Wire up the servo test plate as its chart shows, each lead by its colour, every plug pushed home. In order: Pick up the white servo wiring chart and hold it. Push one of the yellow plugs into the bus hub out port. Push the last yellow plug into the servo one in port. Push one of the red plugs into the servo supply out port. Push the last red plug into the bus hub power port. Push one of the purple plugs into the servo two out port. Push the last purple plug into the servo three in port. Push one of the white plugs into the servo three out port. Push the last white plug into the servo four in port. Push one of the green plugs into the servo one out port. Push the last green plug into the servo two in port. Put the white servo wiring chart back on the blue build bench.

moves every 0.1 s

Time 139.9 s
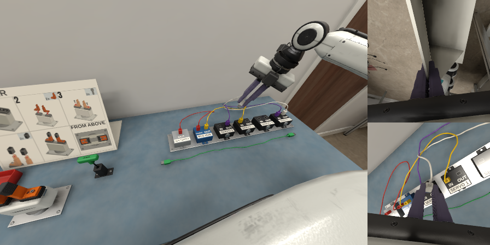C546 R565583357474594522584533458015e625535283 L361635163553585497463527589003e384532155 E480546

R529501504513490492500
R528503504513489491500
R526505504513489491500
R525507504513490492500
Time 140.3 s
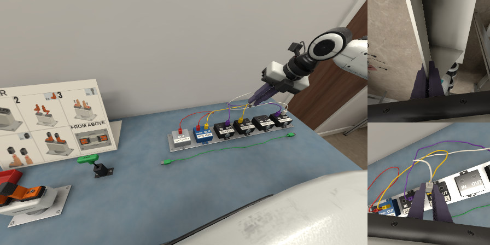C546 R577584359481591537594528479015e630537273 L361635163553585497463527589003e384532155 E480546

R524510504513490492500
R523512503513489492500
R521512503513489492500e506508471
R520512503513489492500e505509473
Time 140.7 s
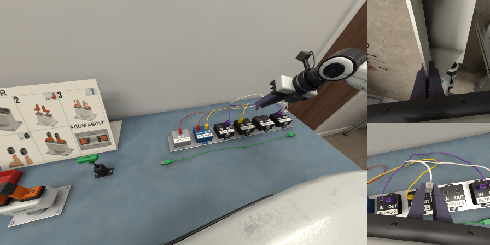C546 R586588361484585550598519498015e634540260 L361635163553585497463527589003e384532155 E480546

R519510503513489493500
R518511502512490493500
R514513501511492493500
R510515500509493494500
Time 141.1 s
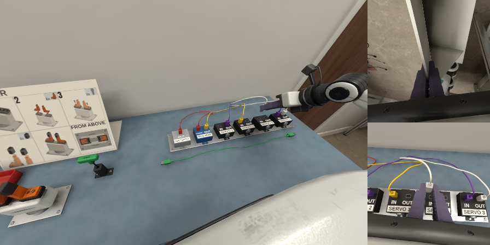C546 R594594362485575565598505518015e635542250 L361635163553585497463527589003e384532155 E480546

R507517500506495497500
R505517500503497498500
R503514500
R501511500
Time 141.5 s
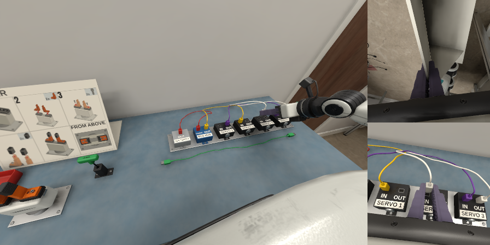C546 R596600362484571568597500523015e636542247 L361635163553585497463527589003e384532155 E480546

R500506500
hold
hold
R500500500
R500502500
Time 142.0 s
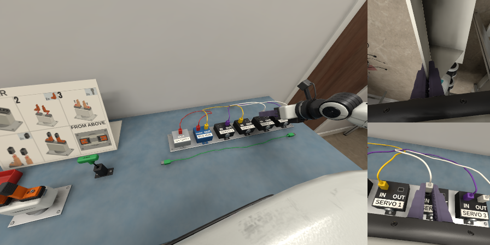C546 R597602362484571568597500523015e636542247 L361635163553585497463527589003e384532155 E480546

R500505500
R501506500501500500500
R501506500
R500505500
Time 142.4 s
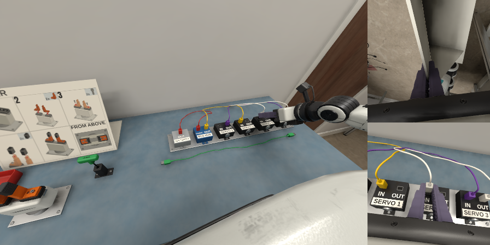C546 R597605362484571569597500523015e636542247 L361635163553585497463527589003e384532155 E480546

R500505500
R500505500
R500506500
R500507500
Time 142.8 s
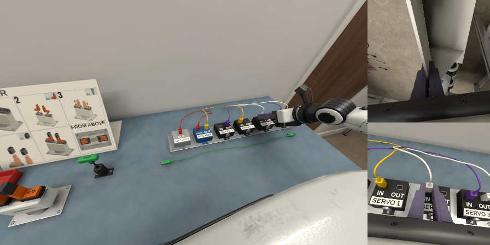C546 R597606362484570569597500523015e636541248 L361635163553585497463527589003e384532155 E480546

R500508500
R500509500e500503501
R500510500
R501511500
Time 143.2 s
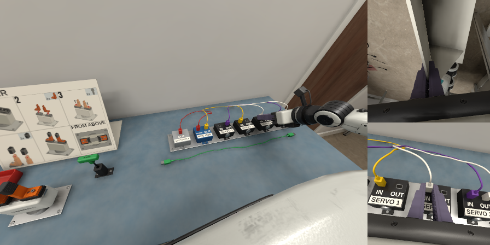C546 R597607362484570570597499523015e636542248 L361635163553585497463527589003e384532155 E480546

R501513500
R501515500
hold
hold
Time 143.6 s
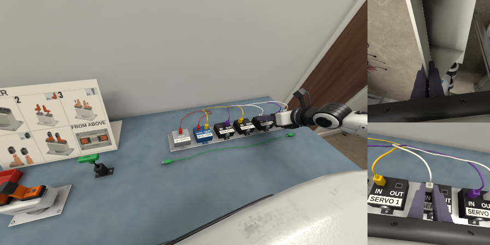C546 R597609362484569570597499523015e636542248 L361635163553585497463527589003e384532156 E480546

hold
R500506500498500500500
R500501500499500500513
R500500500
hold
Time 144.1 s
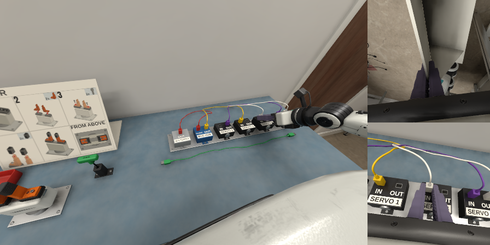C546 R597608362484570570597499523016e636542247 L361634163553585497463527589003e384532155 E480546

hold
hold
R501498497
R501494494
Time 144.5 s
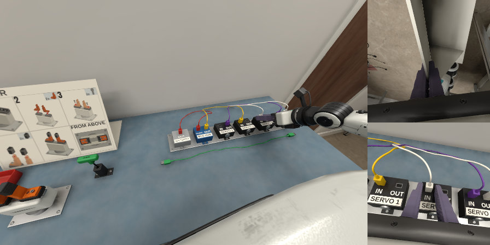C546 R597608361484570570597500523028e636542247 L361634163553585497463527589003e384532155 E480546

R502489490500499499500
R503484486500498498500
R503480482498496496500e499500482
R502478481497494493500
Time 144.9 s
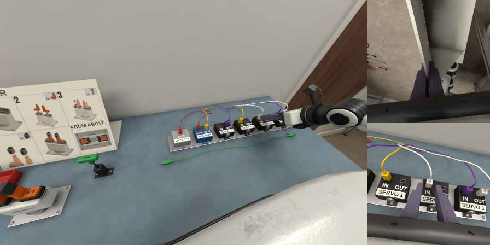C546 R598603356484571569597497525028e635541240 L361635163553585497463527589003e384532155 E480546

R501478483497492490500
R501479485496490488500
R501481486495489487500
R501483487494489486500
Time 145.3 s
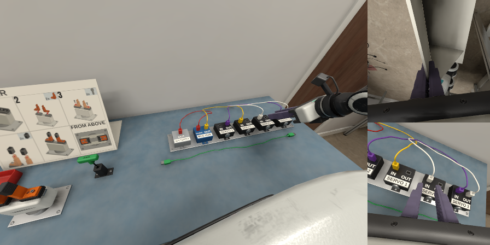C546 R598592348488577562590481540028e635539237 L361635163553585497463527589003e384532155 E480546

R502486488494489486500
R503488488495489486500
R505489489495489486500
R505490489494489486500e501499507
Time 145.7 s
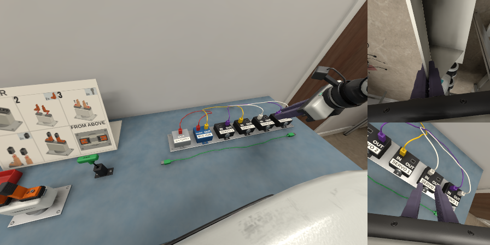C546 R600586342496584554575467557028e636537239 L361635163553585497463527589003e384532155 E480546

R506492489494488486500e501500506
R507494490495489486500
R508497491495489486500
R508498491495489486500
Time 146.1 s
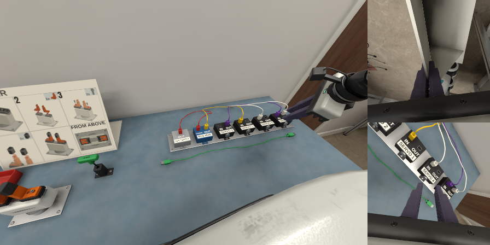C546 R603583338506588547555458572028e636536241 L361635163553585497463527589003e384532155 E480546

R509499491495489486500
R510500492495489486500
R510500493495489486500
R509501493494489486500
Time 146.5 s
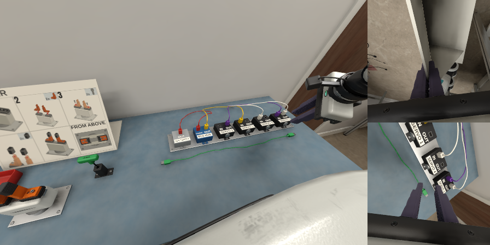C546 R607583334517589542532454583028e636534243 L361635163553585497463527589003e384532155 E480546

R509501494494489486500
R510501496495489486500
R511500496495489486500
R510501496495489486500
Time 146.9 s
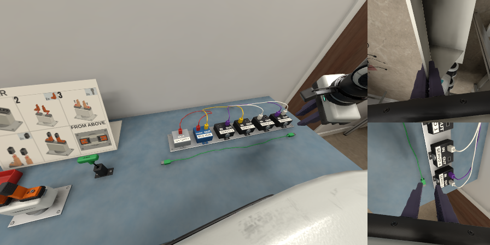C546 R611583332529587539507457590028e636532245 L361635163553585497463527589003e384532155 E480546

R509503498495489486500e500501506
R509505499495489485500e501501505
R509507500495488486500
R509509500495489486500
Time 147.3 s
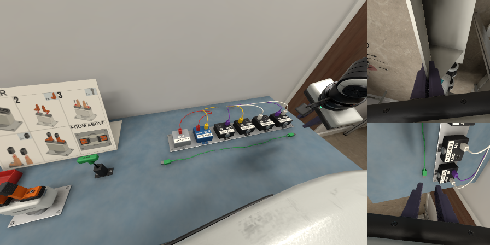C546 R615584331540583539485464592028e635531247 L361635163553585497463527589003e384532155 E480546

R508512501495489486500
R507514502495489486500
R507518503495489486500
R506523503495489486500
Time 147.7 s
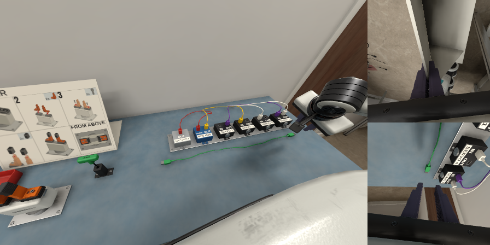C546 R619591332552575541460479589028e635530251 L361635163553585497463527589003e384532155 E480546

R505528504495489486500
R504531504495489487500
R503530504496491489500
R502526504497493491500
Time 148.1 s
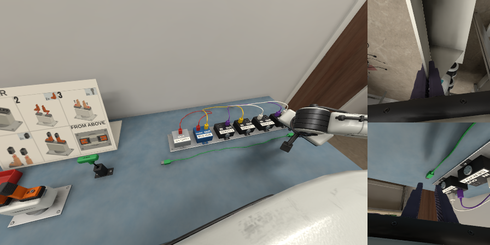C546 R620604334559567544444495583028e634531259 L361635163553585497463527589003e384532155 E480546

R501518503498495494500
R501510501499497497500
R501504500
R500502500
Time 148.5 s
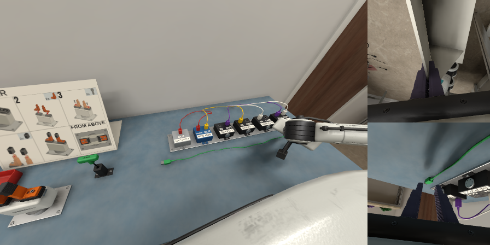C546 R621610335561564546439500580028e633532263 L361635163553585497463527589003e384532155 E480546

hold
hold
R506504504500500500505
R512508509
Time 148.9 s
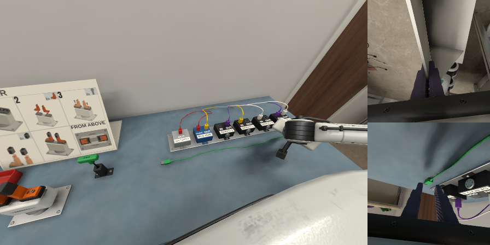C546 R621610335561564546439500580028e633532263 L361635163553585497463527589003e384532155 E480546

R516513514
R518515515
R516515513
R513513510
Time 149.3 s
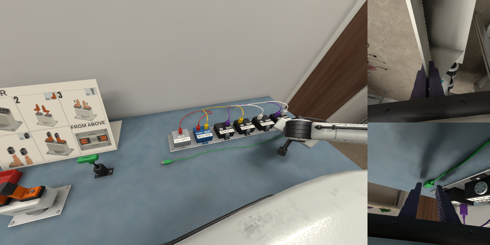C546 R629617341561564546440500580033e633533265 L361635163553585497463527589003e384532155 E480546

R509510507
R505507504
R503503502
hold
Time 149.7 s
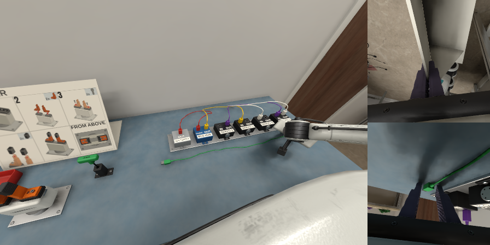C546 R632620343561564546439500580033e633534266 L361635163553585497463527589003e384532155 E480546

R501501500
R500501500500500500467
hold
hold
